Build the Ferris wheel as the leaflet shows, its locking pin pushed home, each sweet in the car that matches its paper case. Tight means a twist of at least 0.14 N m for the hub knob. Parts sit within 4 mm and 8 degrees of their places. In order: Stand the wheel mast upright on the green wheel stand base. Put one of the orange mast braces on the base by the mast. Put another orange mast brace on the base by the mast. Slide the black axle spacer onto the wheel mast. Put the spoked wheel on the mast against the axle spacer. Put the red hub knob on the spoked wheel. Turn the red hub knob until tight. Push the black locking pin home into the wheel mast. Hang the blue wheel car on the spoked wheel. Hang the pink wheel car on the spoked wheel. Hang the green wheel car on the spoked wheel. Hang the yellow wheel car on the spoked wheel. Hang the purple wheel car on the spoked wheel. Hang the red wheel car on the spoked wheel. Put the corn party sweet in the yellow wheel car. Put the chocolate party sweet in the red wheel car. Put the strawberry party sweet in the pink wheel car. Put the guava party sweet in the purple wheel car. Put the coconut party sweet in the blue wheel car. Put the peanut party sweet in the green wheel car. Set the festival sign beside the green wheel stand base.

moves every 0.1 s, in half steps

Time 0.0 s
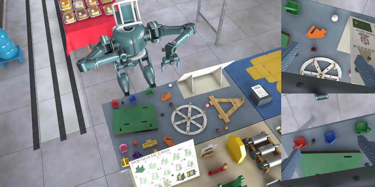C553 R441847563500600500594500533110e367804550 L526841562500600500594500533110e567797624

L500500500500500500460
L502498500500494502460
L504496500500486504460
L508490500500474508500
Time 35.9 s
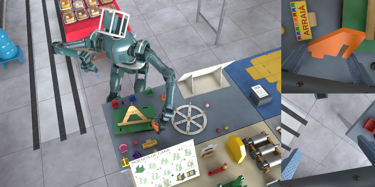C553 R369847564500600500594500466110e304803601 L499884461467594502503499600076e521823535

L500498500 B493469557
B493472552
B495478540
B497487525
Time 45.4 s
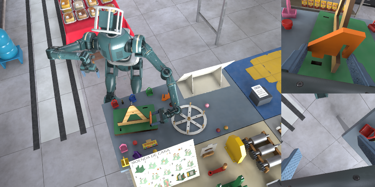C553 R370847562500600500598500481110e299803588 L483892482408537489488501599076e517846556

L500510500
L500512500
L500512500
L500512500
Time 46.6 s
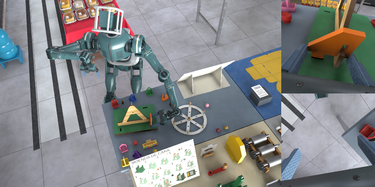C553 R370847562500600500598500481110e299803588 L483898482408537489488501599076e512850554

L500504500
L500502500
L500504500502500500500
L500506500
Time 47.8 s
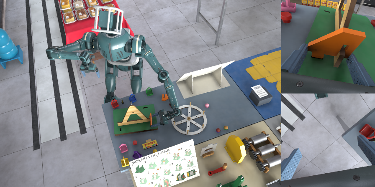C553 R370847562500600500598500481110e299803588 L483898482408536489488501599076e511850554

L504500500
L506500500
L504502500502500498500
L502504498502500492500
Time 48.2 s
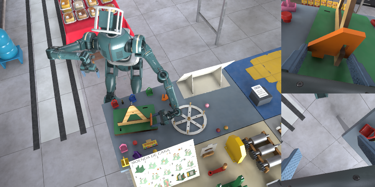C553 R370847562500600500598500481110e299803588 L484898482408537489488501599076e510850553

L500504500502500486500
L498506500502500480500
L498508500502500478500
L498510500502498484500
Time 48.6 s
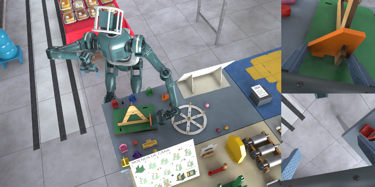C553 R370847562500600500598500481110e299803588 L483900482413548490489501599076e516846556

L500510500
L500512500
L500512500
L500510500
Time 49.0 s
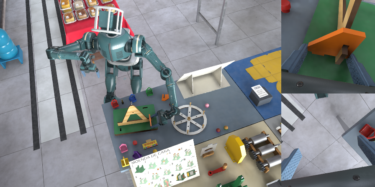C553 R370847562500600500598500481110e299803588 L483901482414550489488500599076e516846556

L500514500
L500518500
L500502500500500498500
hold
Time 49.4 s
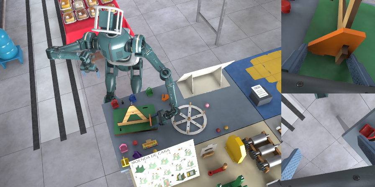C553 R370847562500600500598500481110e299803588 L483901482414550489488500599076e516847556

hold
hold
hold
hold
L500494500
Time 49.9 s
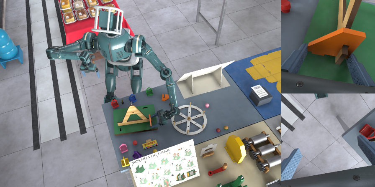C553 R370847562500600500598500481110e299803588 L483901482414550489488500599076e516847556

L500484500
L500476500
L500474500500500502500
L500474500498502506500
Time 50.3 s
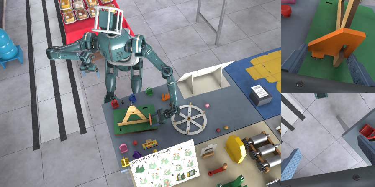C553 R370847562500600500598500481110e299803588 L483897482414550489488500599076e519844557

L500474500498502510500
L500474500498500512500
L500474500498500514500
L502478500498500514500
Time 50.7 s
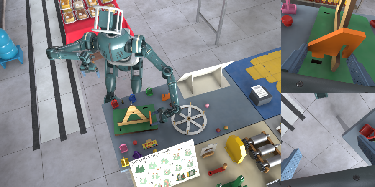C553 R370847562500600500598500481110e299803588 L483891482410542489488501599076e519844557

L502482500498500514500
hold
hold
hold
L498502500
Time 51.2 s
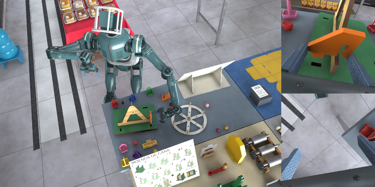C553 R370847562500600500598500481110e299803588 L483890482408537489488501599076e518845557

L498506500500500502500
L498510500
L498510500500500504500
L500510500
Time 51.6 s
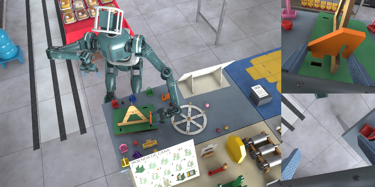C553 R370847562500600500598500481110e299803588 L483891482407536489488501599076e517846556

L500512500
L500512500
L500510500
L500510500
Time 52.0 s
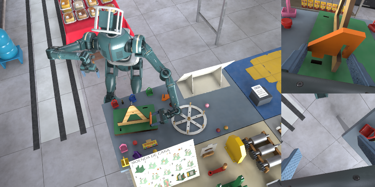C553 R370847562500600500598500481110e299803588 L483893482407535489488501599076e515848555

L498512500
L498512500
L500510500
L502510500
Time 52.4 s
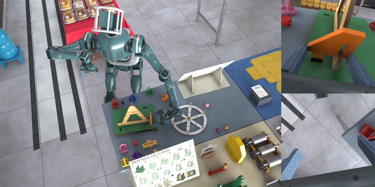C553 R370847562500600500598500481110e299803588 L483896482407535489488501599076e513849555

L500510500
L498508500
L500504500
L500504500
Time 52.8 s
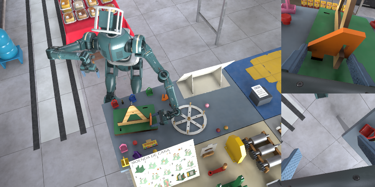C553 R370847562500600500598500481110e299803588 L483898482407535489488501599076e511850554

L500504500
L500504500
hold
L500504500
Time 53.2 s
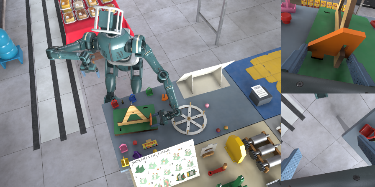C553 R370847562500600500598500481110e299803588 L483898482407535489488501599076e510851553

L500504500
L500500500
hold
hold
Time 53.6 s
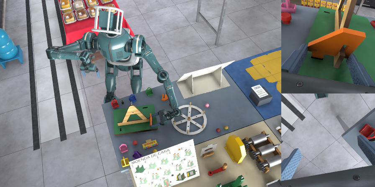C553 R370847562500600500598500481110e299803588 L483898482407535489488501599076e510851553

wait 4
L502500500
L504500500
L504500500
L504500498
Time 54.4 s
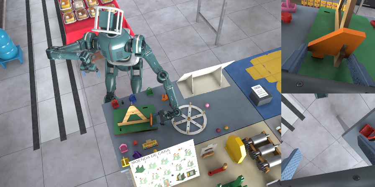C553 R370847562500600500598500481110e299803588 L483898482407535489488501599076e509851553

L504502498500500496500
L500504500502500490500
L498506500502500482500
L496508500504498478500
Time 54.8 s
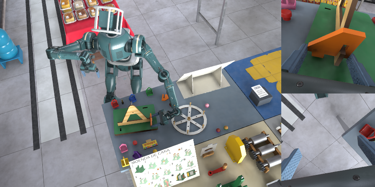C553 R370847562500600500598500481110e299803588 L483899482410542489488501599076e513849554

L496508498502498482500
L498508500500500490500
L498510498500500496500
L498512498
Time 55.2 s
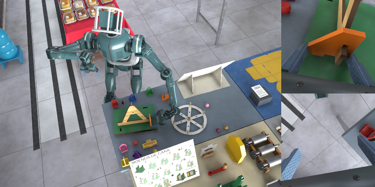C553 R370847562500600500598500481110e299803588 L483901482414550489488501599076e516847556

L500514498
L500514500500500500500
L500516500
L500502498500500500500
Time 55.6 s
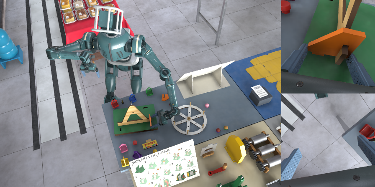C553 R370847562500600500598500481110e299803588 L483901482413549489488500599076e515848555

L500502498500500498500
hold
hold
hold
hold
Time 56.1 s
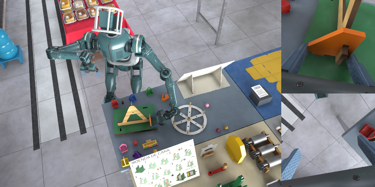C553 R370847562500600500598500481110e299803588 L483901482414550490488500599076e516847556

L500494500
L500486500
L500478500
L500474500498500502500
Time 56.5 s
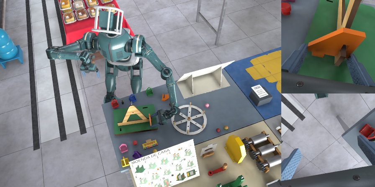C553 R370847562500600500598500481110e299803588 L483899482414550489488500599076e518846557

L500474500498500506500
L500474500498500510500
L500474500500502512500
L502474500498502514500
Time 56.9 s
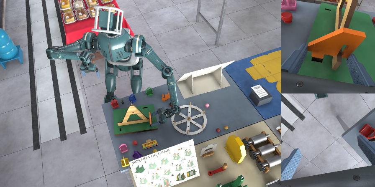C553 R370847562500600500598500481110e299803588 L483894482411545489488501599076e519845557

L500478500498500514500
L500484502498500512500
L500490500
hold
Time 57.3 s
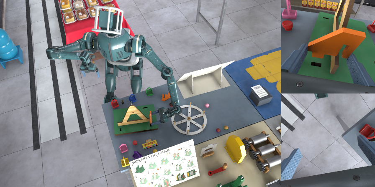C553 R370847562500600500598500481110e299803588 L483890482408537489488501599076e518846557

hold
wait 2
L500504500
L500508502500500502500
L500512502
